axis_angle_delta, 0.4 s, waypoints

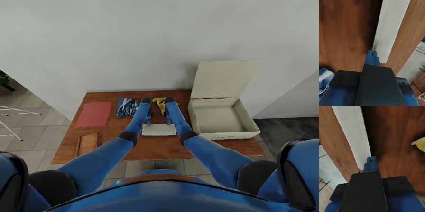R 526 -100 54, -31 0 -95, 95 0 -31, 2. L 526 71 54, -31 0 -95, -95 0 31, 2. Base. Camera 105 -3 874, 60 -3 -80, -4 -100 0

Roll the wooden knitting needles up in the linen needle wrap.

right position: 0.2 0.0 -1.3; rotation: -0.06 1.00 0.03 3.3; gripper: 0.5
left position: 0.2 0.0 -1.3; rotation: 0.02 1.00 0.03 2.7; gripper: 0.4
base: 0.0 0.0 0.0
